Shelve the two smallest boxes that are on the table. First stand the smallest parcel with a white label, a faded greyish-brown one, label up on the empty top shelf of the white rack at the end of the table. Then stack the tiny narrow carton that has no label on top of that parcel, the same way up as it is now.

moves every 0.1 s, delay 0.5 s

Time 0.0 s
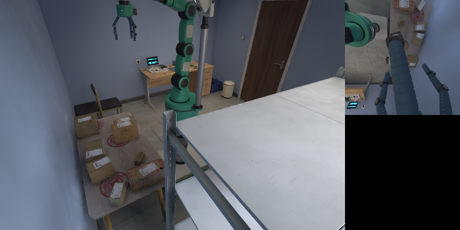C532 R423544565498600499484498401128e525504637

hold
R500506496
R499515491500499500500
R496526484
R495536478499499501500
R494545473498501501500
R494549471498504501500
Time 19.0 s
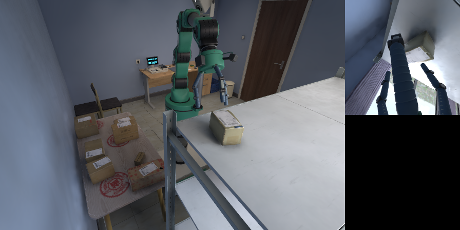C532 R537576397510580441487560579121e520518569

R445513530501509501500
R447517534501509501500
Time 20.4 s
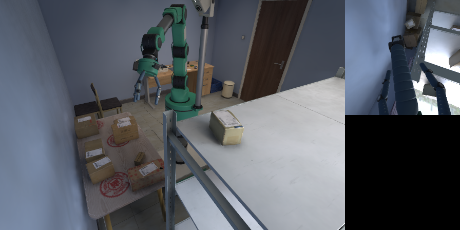C532 R461597440486581443521559578115e507508602

R481548538501506500500
R483549538502506501496
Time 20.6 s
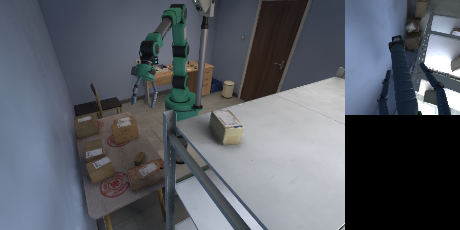C532 R455606449483581444524559577115e507508606

R484549537502506501500
R486550537501506500500e493502495
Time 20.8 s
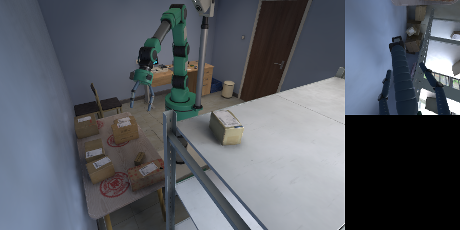C532 R450615457481581445528558576109e507508608

R487550537501505500500e491503493
R487550537501505500496e490505491
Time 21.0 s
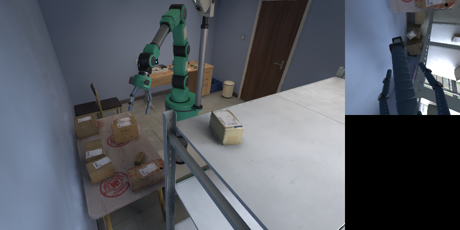C532 R445626465478582446532558575110e507508610

R489552537501505500500e488507488
R490551536501505500500
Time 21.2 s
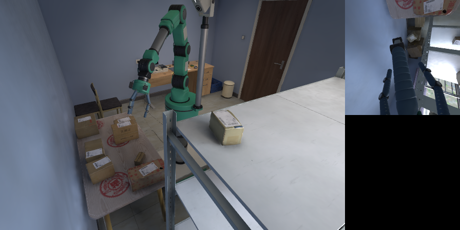C532 R441636473476582448535557574105e506509610

R491549534501505500500
R491547532501505500500
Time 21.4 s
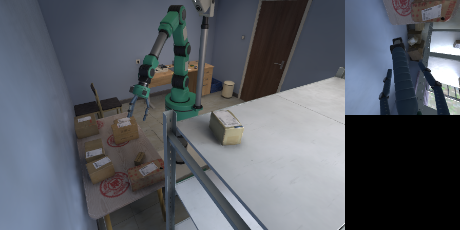C532 R438647481474582449538557573106e505509609

R490547532501505500500
R491551534501505500500
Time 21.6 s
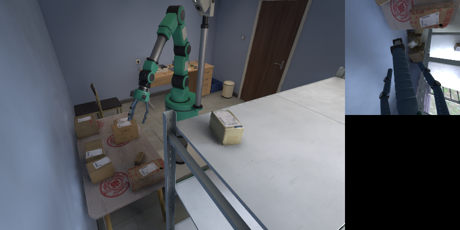C532 R436658489473583451541556572101e503510607

R493553534500505500500
R494554533500505500500
